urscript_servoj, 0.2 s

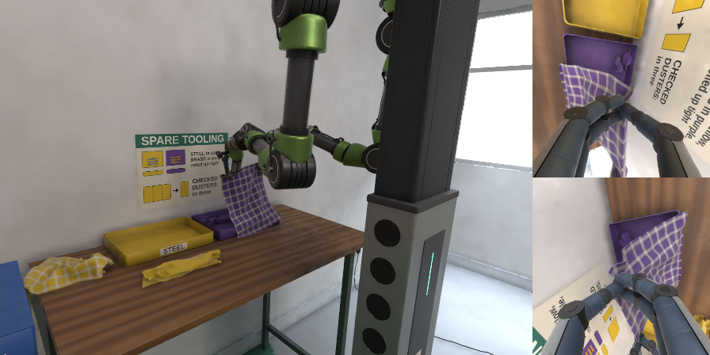R joints -13 -3 112 -16 -41 -155, 594 -117 1120, 48 13 -87, -87 9 -48, 0, tips 0 -6 144, 12 4 146, -12 4 146. L joints -22 -2 107 -27 -40 -143, 590 58 1097, 48 -13 -87, 88 5 48, 0, tips 0 7 145, 12 -6 147, -12 -4 147. Torso joints 839. Base. Camera -430 777 1344, 73 -66 -21, -66 -75 4
servoj([-0.2351, -0.0586, 1.9616, -0.2723, -0.7199, -2.7039]) # right
rq_move(255) # right
set_thumb([0.000, -0.006, 0.144]) # right
set_index([0.012, 0.004, 0.146]) # right
set_middle([-0.012, 0.004, 0.146]) # right
servoj([-0.3889, -0.0347, 1.8674, -0.4758, -0.6988, -2.5043]) # left
rq_move(255) # left
set_thumb([0.000, 0.007, 0.145]) # left
set_index([0.012, -0.006, 0.147]) # left
set_middle([-0.012, -0.004, 0.147]) # left
set_torso([0.839])
set_base([0.000, 0.000, 0.0000])

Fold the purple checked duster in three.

servoj([-0.2172, -0.0033, 1.8719, -0.2447, -0.7141, -2.7251]) # right
set_thumb([0.000, 0.017, 0.131]) # right
set_index([0.012, -0.015, 0.136]) # right
set_middle([-0.012, -0.015, 0.136]) # right
servoj([-0.3669, 0.0236, 1.7710, -0.4522, -0.6861, -2.5216]) # left
set_thumb([0.000, -0.019, 0.130]) # left
set_index([0.012, 0.015, 0.136]) # left
set_middle([-0.012, 0.015, 0.136]) # left
set_base([0.000, 0.000, -0.0001])
